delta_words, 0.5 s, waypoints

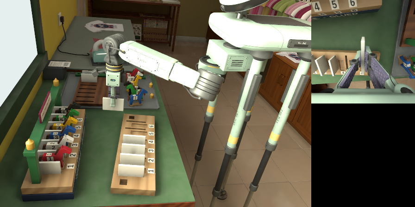R -120 548 919, -1 100 0, -4 0 100, 6. Base. Camera 1524, 5 50 86, 99 -10 0

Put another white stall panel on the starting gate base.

R right 91 down 22 near 73 cw 1 close 6 B500500500
